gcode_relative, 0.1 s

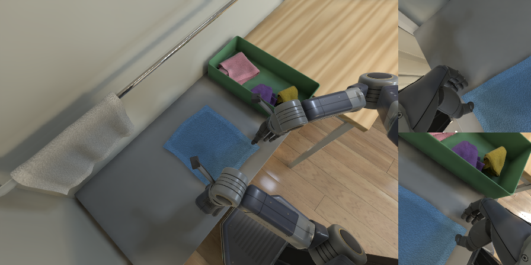R 370 -173 44, 11 47 -87, 6 -88 -47, 38, tips 15 21 124, 21 73 125, 4 73 125, -13 74 122, -28 75 109. L 371 76 45, 11 -47 -88, -6 -88 46, 37, tips 15 -21 124, 21 -73 125, 4 -73 125, -12 -74 122, -28 -75 110. Camera 315 171 775, 28 -28 -92, -74 -67 -3

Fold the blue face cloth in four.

T1 G91 G1 X1.0 Y-1.7 Z2.7 A-0.4 B-0.1 C0.0 S40.5
T2 G91 G1 X0.9 Y1.6 Z2.8 A0.2 B0.1 C0.2 S40.5
